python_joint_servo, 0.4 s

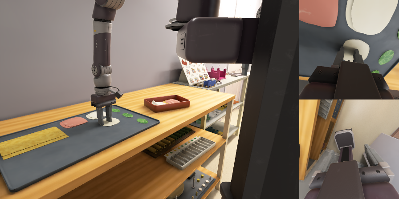R joints -11 14 36 120 0 10 11, 321 -139 1098, 0 0 -100, 0 -100 0, 94. L joints 55 73 16 84 1 7 -4, 281 498 879, 0 0 -100, 78 -63 0, 32. Torso joints 929. Base. Camera -437 267 1195, 96 5 -29, 5 -100 2
right.servo_j([-0.187, 0.247, 0.625, 2.090, 0.001, 0.181, 0.186])
right.gripper.move(0.094)
left.servo_j([0.953, 1.272, 0.278, 1.466, 0.017, 0.128, -0.077])
left.gripper.move(0.032)
torso.move(0.929)
base.move(0.000, 0.000, 0.000)

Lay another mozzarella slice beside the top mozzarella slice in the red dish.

right.servo_j([-0.188, 0.246, 0.624, 2.089, 0.000, 0.183, 0.188])
left.servo_j([0.946, 1.278, 0.277, 1.460, 0.014, 0.130, -0.067])
left.gripper.move(0.014)
